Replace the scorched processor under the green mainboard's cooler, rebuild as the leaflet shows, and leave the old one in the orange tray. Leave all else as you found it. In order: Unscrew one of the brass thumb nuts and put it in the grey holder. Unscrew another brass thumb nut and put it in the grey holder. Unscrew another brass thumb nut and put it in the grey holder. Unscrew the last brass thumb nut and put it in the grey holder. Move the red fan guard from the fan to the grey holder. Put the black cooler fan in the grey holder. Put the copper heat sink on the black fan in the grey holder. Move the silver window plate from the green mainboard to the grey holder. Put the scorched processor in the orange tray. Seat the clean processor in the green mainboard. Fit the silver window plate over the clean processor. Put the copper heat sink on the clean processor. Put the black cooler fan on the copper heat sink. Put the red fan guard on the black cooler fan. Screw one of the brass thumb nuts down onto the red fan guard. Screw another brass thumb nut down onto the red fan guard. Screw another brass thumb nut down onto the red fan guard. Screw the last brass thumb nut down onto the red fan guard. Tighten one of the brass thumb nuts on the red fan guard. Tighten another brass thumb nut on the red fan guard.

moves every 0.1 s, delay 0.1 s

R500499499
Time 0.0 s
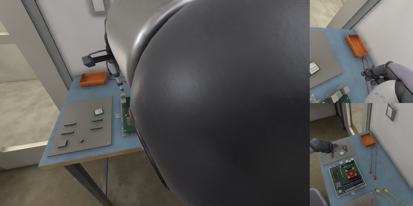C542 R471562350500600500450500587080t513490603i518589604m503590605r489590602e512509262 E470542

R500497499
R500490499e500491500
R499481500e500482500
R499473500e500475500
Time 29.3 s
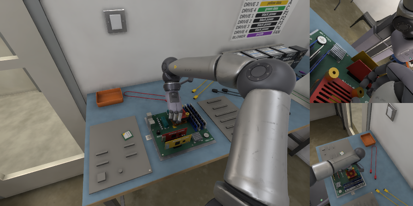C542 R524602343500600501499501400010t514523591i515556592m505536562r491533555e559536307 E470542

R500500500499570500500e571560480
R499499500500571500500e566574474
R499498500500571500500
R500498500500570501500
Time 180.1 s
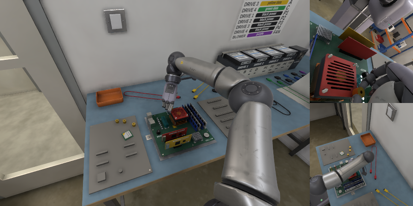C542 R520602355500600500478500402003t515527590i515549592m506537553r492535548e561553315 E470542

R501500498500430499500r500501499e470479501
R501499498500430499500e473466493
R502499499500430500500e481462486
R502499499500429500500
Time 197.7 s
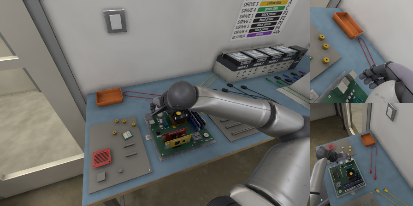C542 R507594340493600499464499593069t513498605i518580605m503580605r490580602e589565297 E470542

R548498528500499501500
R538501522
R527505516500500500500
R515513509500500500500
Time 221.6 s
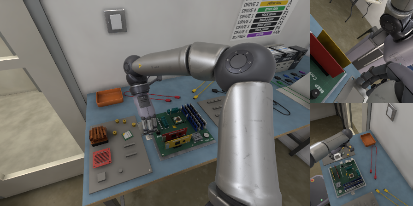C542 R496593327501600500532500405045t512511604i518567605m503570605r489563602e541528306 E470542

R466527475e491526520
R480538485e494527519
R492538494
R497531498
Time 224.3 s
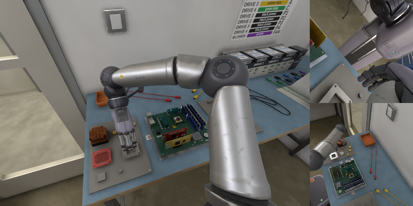C542 R483596317500600500532500405056t513505604i518574606m503573605r489574602e538536312 E470542

Rt500489500i496512499m501467474r501467482
Rt500487499i496512498m501470467r502464465
Ri497508498m502484468r502477459
Rm501495482
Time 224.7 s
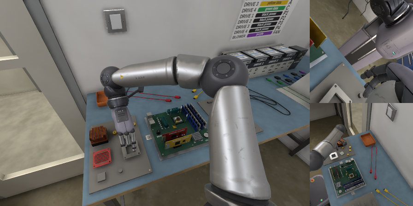C542 R483597317500600500532500405057t513494604i514585605m504541581r490542584e538536312 E470542

hold
Rt500499500m500500498
R500499499t500503501i500491502m500500499
R502493501501499500500t500511501i500482502
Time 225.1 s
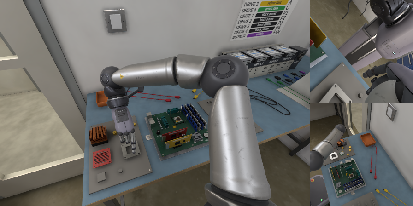C542 R483597317500600500532500405061t513490603i513589604m505537563r491534556e538536312 E470542

R505488503501497500500t500513501
R506488504500489500500t500512500i500488500
R507493504500479500500t500510500i500489500
R510498508500468500500t500512500i500489500
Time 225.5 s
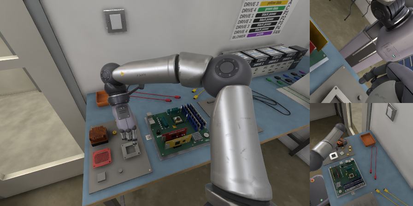C542 R484594318500600500536500407039t513503605i513571606m505537563r491534556e539535311 E470542

R515499512500459500500t500511500i500490500
R522500516500450500500t500509500e500496497
R526499519501442500500t500502500i500498500e502482487
R528499521501438499500t500503499i500493498m500500499r500500499e510478483
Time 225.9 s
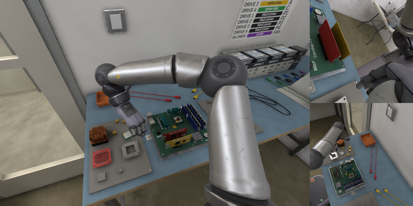C542 R490593322499600500575500433020t513515605i513559606m505537563r491534556e537535311 E470542

R529498521501436499500t500503500i500499500m500500499e522484486
R529498521501435499500t500503499i500497499
R530499522501435499500t500508499i501494499m500500499r500500499
R529499522501435500500t500501500i499500500m500500501r501500500
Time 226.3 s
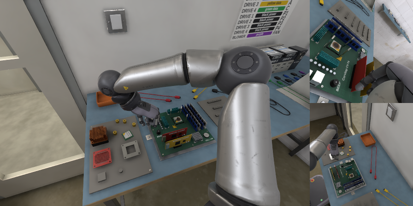C542 R500593330499600500600501505015t513518604i513556605m505537562r491534555e545530307 E470542

R529499522501436500500t500505499i500497499m500500499
R529499521501436502500t499499501i499505501m500500501r500500501
R529499521502436504500
R527500520502438506500t500498501
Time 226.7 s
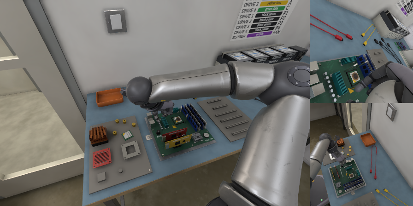C542 R511593338498600500567501575009t513523604i513553604m505537561r492534555e568537303 E470542

R524500519502441507500
R522500517502448506500
R520500516502454506500e522575479
R516501512502463505500e511544482
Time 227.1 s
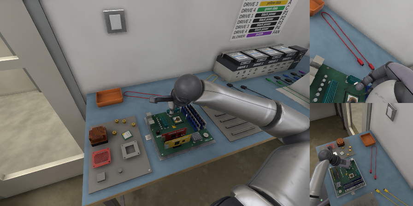C542 R519593345490599497500503600013t513521605i513557605m505537562r491534556e591569294 E470542

R512502508502470503500e509521484
R509503506502479502500
R506508504
R504508503500496501500
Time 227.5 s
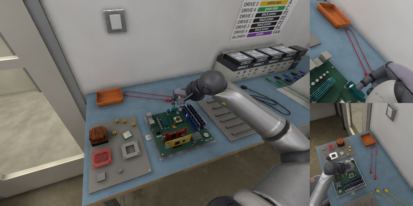C542 R524593349487599495461500592013t513521605i513557605m505537562r491534556e595581289 E470542

R501506501
R500502500
hold
hold
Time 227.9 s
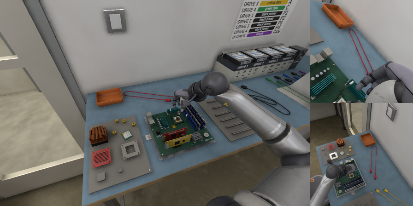C542 R525596350486599494457499590013t513521605i513557605m505537562r491534556e595583288 E470542

R499508500500500499500
R499516500
R499523500
R499525500
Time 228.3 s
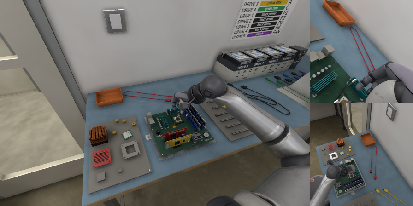C542 R526599350487599494457500591013t513521605i513557605m505537562r491534556e595584287 E470542

R499524500
R499521500
R499516499
R499510499
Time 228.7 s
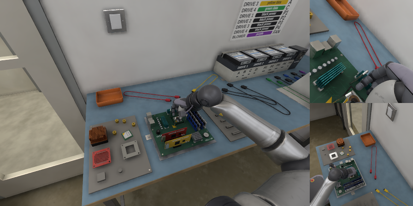C542 R525608350487599494457500590013t513521605i513557605m505537562r491534556e596587285 E470542

R499505499
hold
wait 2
Rt500507500i500495500
hold
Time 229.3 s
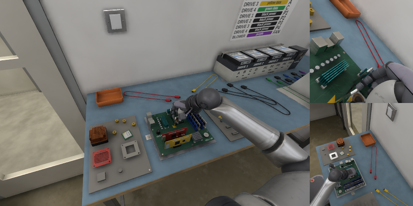C542 R525610350487599494457499590013t513521605i513557605m505537562r491534556e596587284 E470542

Rt500506500i501494500
R500501500499500500500t500506500
Rt499506500i500499500
Rt500505498i501493498r500500499
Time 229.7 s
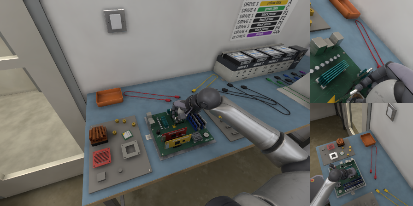C542 R525609350487599494457499590006t513527605i513554606m505537562r491534556e596587285 E470542

Rt500510496i501488496m500500498r500500498
Rt501514495i503484495m500500497r500500497
Rt501514495
Rm500500497r500500498
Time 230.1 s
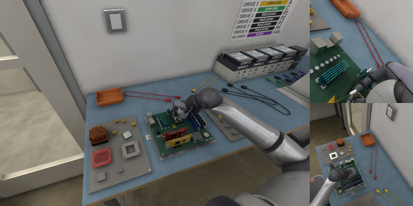C542 R526609350487599494457500590006t513527605i513554606m505537560r491534553e596587285 E470542

Ri502485495r500500498
hold
R499501499m500500497r500500498
hold
Rr500501498
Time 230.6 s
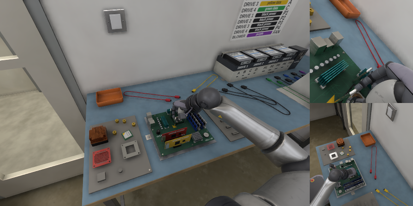C542 R526609350487599494457500590006t513527605i513554606m505537556r491534551e596587285 E470542

R499500500m500500498r500501498
R499498500
R499496500
R499492500t500512496i501487496m500501498r500501498
R499486500t500510497i501489497
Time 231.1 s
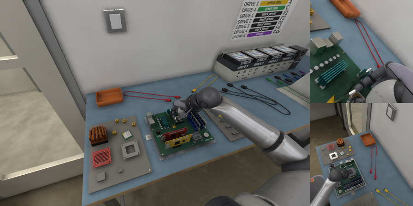C542 R525609350487599494457500591006t513527605i513554606m506537554r491535548e596587285 E470542

R499479500r500501499
R499472500t501507498i501492498m500500501
R499468500r500500501
R499468499m500500502r500499502
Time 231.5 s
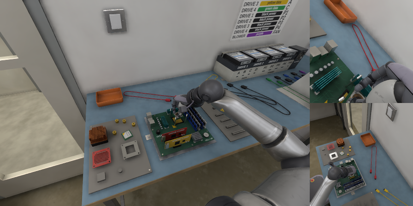C542 R525601350487599494457500591007t513526605i513554606m506538553r491536547e596585286 E470542

R498473500
R495480502
R489489505
R482495508501500499500
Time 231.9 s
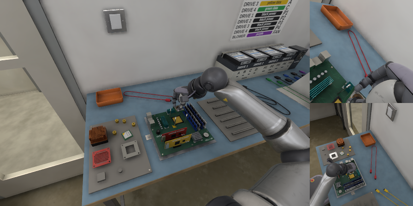C542 R524592351487599494457500590007t513526605i513554606m506538554r491535549e594580289 E470542

R472500514501501499500
R461502519502502499500
R452502524502502498500t501508498m500499501
R445502527503502498500t500509497i501490497
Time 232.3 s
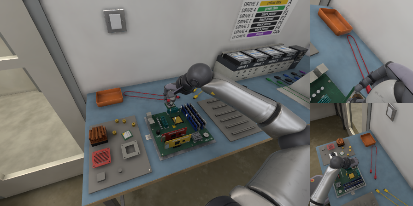C542 R514592356488599495459500591007t513526605i513554606m506538554r491535549e591570295 E470542

R442503529503502498500t501511497i502489497m500500499r500501499
R442503530503503498500t501512496i502488496
R442503530t501513496i502486496m500501498
R442502530503502499500t502515495i502485495r500500499
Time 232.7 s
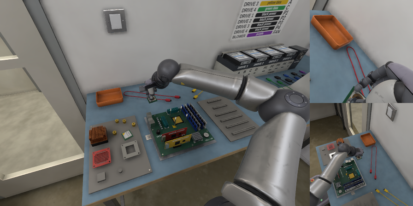C542 R495593367491600498461499592007t512526605i513554606m506537554r491536548e575553306 E470542

R441503529503502499500
R441503529503503498500
R441502529503503498500
R441502529503503498500
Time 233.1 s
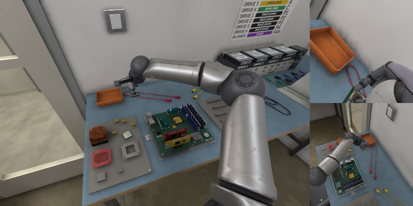C542 R474595378494600500464498593007t512526605i513554606m506538553r491536547e553545314 E470542

R442502529503502499500
R445502528503502499500
R451502524503502499500
R461502519503502499500
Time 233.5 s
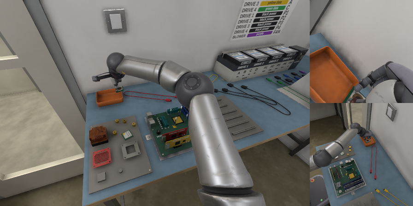C542 R455596388496600503466496594007t512526605i513554606m506538553r491536547e527549318 E470542

R472504513
R483507508
R491508504
Rt501511497i501489497
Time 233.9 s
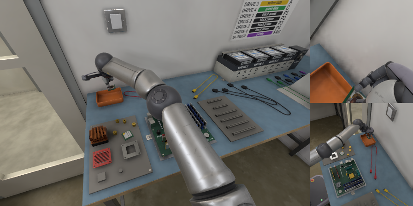C542 R445598393497600504468495594007t512526605i513554606m506538553r491536547e509557316 E470542

Rt501507498i501492498
Rm500500501r500500501
R500499499m500499502
Ri500492498r500499502
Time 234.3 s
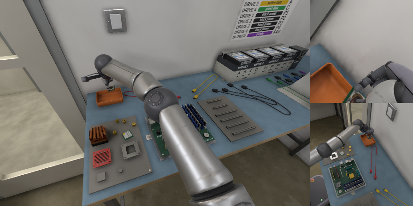C542 R444599393496600505468494594007t513526605i514554606m506538553r491536548e507558316 E470542

hold
R500503499
R501510498500501499500
R501519498
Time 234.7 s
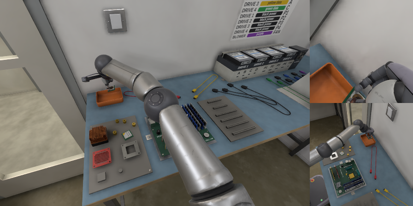C542 R444600394496600505468494594006t513526605i513554606m506537555r491535549e507559316 E470542

R501524499
R501525499
R501523499
R500518498
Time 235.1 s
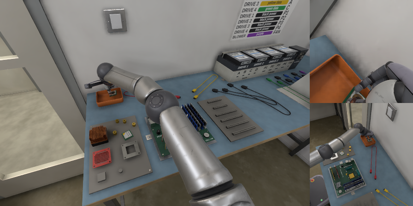C542 R445608393497600505468495595006t513526605i513554606m506537555r491535549e508561317 E470542

R500512499
R499507498
hold
R499501498
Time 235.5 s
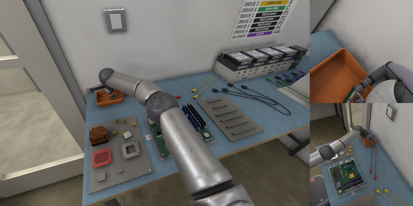C542 R445613394497600505469494595006t513526605i513554606m506537555r491535549e508563317 E470542

Rt501509498i502491497
Rt501510497i502489496r500501499
Rt501511497i502488496m500501499
R500500499t501509498i501489497
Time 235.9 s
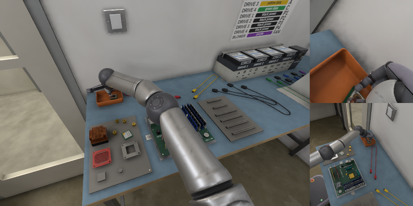C542 R445613394497600505468494595006t512527605i513554606m506537555r491535549e508563317 E470542

Rt501503499i501495498m500500502r500499503
R500498499t500496500i500501499m500499506r500498506
R499495499500499500500t500494500i500504500m500499504
R499489499t500493500i499504500r500499504
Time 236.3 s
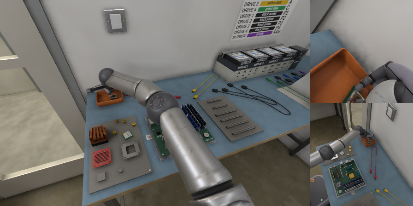C542 R445613393497600505468495595007t513526604i513555605m506537558r491534553e509563317 E470542

R500480499m500500502
R501468496501501500500t500498500i500501500
R503456492
R507456482500507501500t500501500m500500502
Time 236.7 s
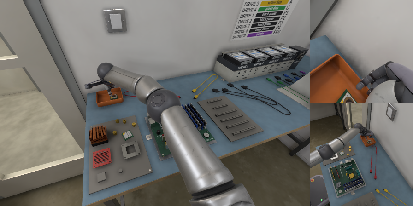C542 R445605393497600505468494595015t512520604i513559605m506536560r491534555e509561317 E470542

R515469469500519503500
R521485457499530504500
R526494448499536504500
R529498444500537504500
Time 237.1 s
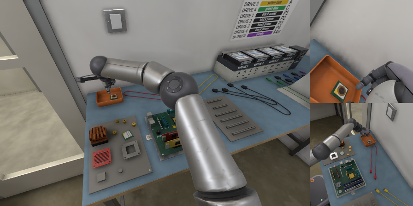C542 R450595382495600506492494599014t513521604i513559606m506536562r491534555e517547316 E470542

R530499442500537504500
R530500441500537504500
R529500441499537504500
R529500441499537504500
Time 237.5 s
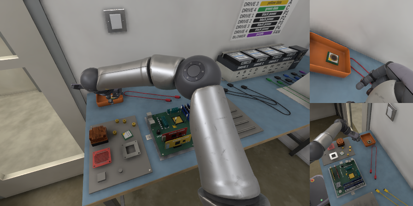C542 R460595362492599509537494593014t513521604i513559606m506536562r491534555e524535311 E470542

R528499442499537504500
R527502444499535503500
R523509452498531502500
R517516463498524502500
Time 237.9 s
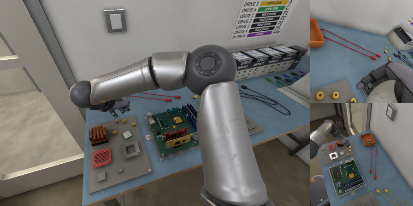C542 R470595342491599512573498569014t513521604i513559606m506536562r491534555e527529306 E470542

R510521478499514501500
R504521489
R501515496
hold
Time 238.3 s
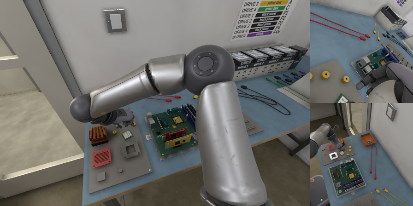C542 R474602335492599513583500556014t513521604i513559606m506536562r491534555e526529306 E470542

hold
hold
R499507499
R500516499500501500500
R500521499
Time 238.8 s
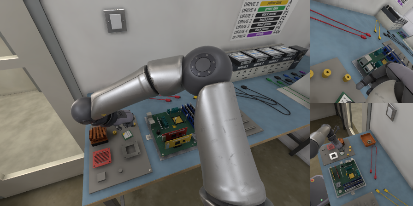C542 R474604335492599513583500556014t513521604i513559606m506536562r491534555e525530307 E470542

R500521499
R500516499
R500511499
hold
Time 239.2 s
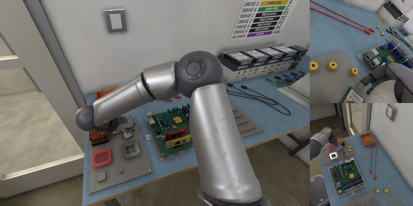C542 R474611335492599513584500555014t513521604i513559606m506536562r491534555e523532308 E470542

R499502499
hold
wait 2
Ri500494500
hold
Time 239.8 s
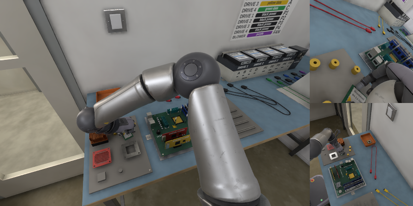C542 R474613335492599513584500555014t513521604i513559606m506536562r491534555e523533309 E470542

Rt500501500i500498500
Rt501507499i501496499
Rt501509498i501494498m500500498r500501498
Rt501509498i501492498m500500497r500500497
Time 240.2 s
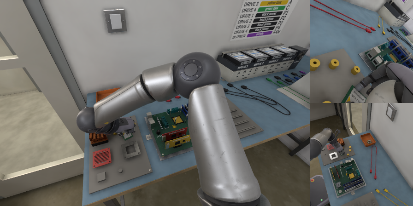C542 R474613335492599513584500555012t513521605i513556606m506536562r491534555e523533309 E470542

Rt500507499i500493498
Rt500507498i501493498m500500497r500500498
Rt500509498i501492498r500500498
Rt501510497i502491497m500500497r500500498
Rt501511497i502489497r500500498
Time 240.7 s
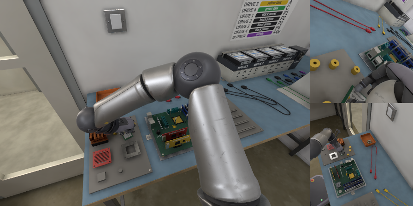C542 R474612335492599513584500555007t513525604i513553605m506537558r491534552e523533309 E470542

hold
Rt500512496i501488496m500500498r500501498
Rm500500498
Rr500501498
Rt501513496m500501498
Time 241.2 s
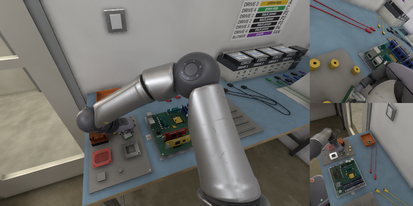C542 R474612335492599513584500555007t513525604i513553605m506537554r491535548e523533309 E470542

Rr500501499
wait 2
R500500499
R500499499
hold
R500498499
R500496499
R500493499
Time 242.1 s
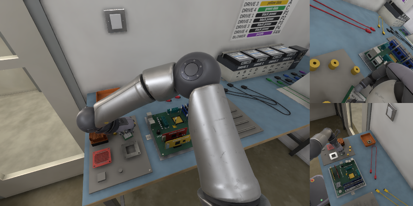C542 R474612335492599513584500555008t513525604i513553605m506538553r491536547e523533309 E470542

R499487499t501508498i501492498
R500479500t500505499i500496499
R501466500m500500501
R504457500500499500500r500500501
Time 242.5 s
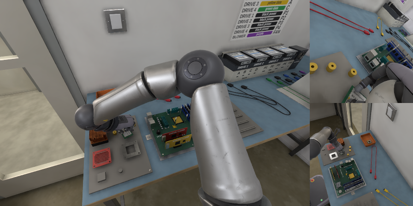C542 R474608335492599513584500555008t513525604i513553605m506538553r491536547e524531308 E470542

R510459502499495499500m500500502
R517469504499490499500
R522481506499484498500
R523490507500480498500
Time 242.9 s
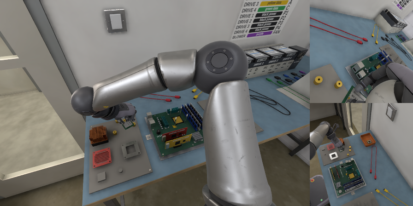C542 R478595336492599511580500559008t513525604i513553605m506537554r491536548e532527305 E470542

R525495508500479497500t501506498i501494498
R527498508499478497500t501507498i501493498m500500499
R530498509499478497500t501509497i502491497r500500499
R530498509499478497500t501510497i502490497
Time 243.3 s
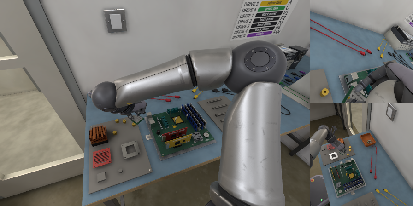C542 R487592339492599509563498578008t513525604i513553605m506537554r491536548e546527304 E470542

R530498509500478497500t501512497i502488496
R530499508499478497500m499500499
R529499508499478497500e550530494
R529498508499478497500t501512496e550540495
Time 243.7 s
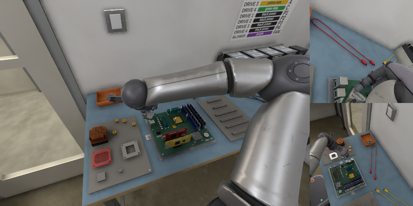C542 R498592342493600505539498592008t513525604i513553605m506537553r491536547e564533302 E470542

R529498509499478497500e548549495
R530499509499478497500e543555493
R530499509500478497500e538557490
R530499508500479497500e531556488
